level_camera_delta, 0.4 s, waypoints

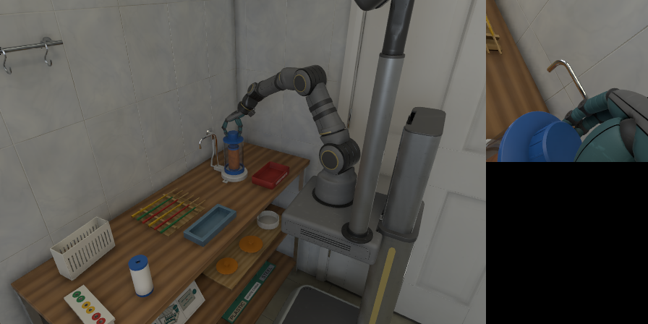R -54 572 1302, 1 100 1, -98 1 19, 41, tips 12 13 104, 19 67 105, 3 66 104. Base. Camera 783, -1 48 88, 100 2 0

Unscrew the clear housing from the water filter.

R499500499499392501486t501516497i499489498m500495499
